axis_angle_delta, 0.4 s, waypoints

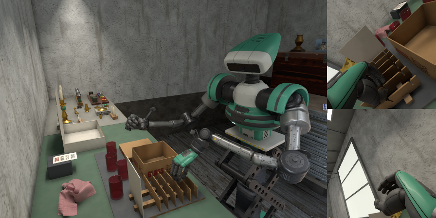R 608 -166 271, 18 98 1, 79 -15 60, 22, tips 15 28 124, 21 65 126, 4 66 125, -12 66 122, -27 68 109. L 510 41 73, 8 -1 -100, -98 20 -8, 14, tips 15 -32 124, 21 -61 125, 4 -61 126, -12 -62 122, -28 -64 109. Base. Camera 975 748 651, -46 -84 -29, -87 49 -2

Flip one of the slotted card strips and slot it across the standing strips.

right position: 0.0 0.0 0.0; rotation: 0.50 0.86 0.07 0.1; gripper: 2.2; thumb: 0.0 0.0 0.0; index: 0.0 0.0 0.0; middle: 0.0 0.0 0.0; ring: 0.0 0.0 0.0; little: 0.0 0.0 0.0
left position: -0.1 0.0 -0.4; rotation: 0.64 0.19 -0.75 0.7; gripper: 0.0; thumb: 0.0 -0.7 0.0; index: 0.0 0.8 0.0; middle: 0.0 1.0 0.0; ring: 0.0 0.8 0.0; little: 0.0 1.0 0.0
base: 0.0 0.0 0.0
